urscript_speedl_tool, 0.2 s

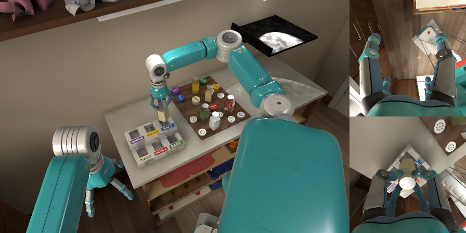R -92 706 694, 1 100 1, 42 0 -91, 28, tips 0 -21 122, 20 0 122, 0 20 122, -21 0 123. L -214 571 255, 0 100 0, 36 0 93, 126, tips 0 73 123, 73 0 123, 0 -73 123, -73 0 123. Base. Camera 1659, -4 75 66, 100 5 0

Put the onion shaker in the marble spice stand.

speedl(in_tool([-0.250, 0.145, -0.026, 0.00, 0.00, 1.07]), a=5) # right
rq_move(229) # right
set_thumb([0.000, 0.000, 0.000]) # right
set_index([0.000, 0.000, 0.000]) # right
set_middle([0.000, 0.000, 0.000]) # right
set_ring([0.000, 0.000, 0.000]) # right
speedl(in_tool([0.000, 0.000, 0.000, 0.00, 0.00, 0.00]), a=5) # left
rq_move(0) # left
set_thumb([0.000, 0.000, 0.000]) # left
set_index([0.000, 0.000, 0.000]) # left
set_middle([0.000, 0.000, 0.000]) # left
set_ring([0.000, 0.000, 0.000]) # left
set_base([0.000, 0.000, 0.00])
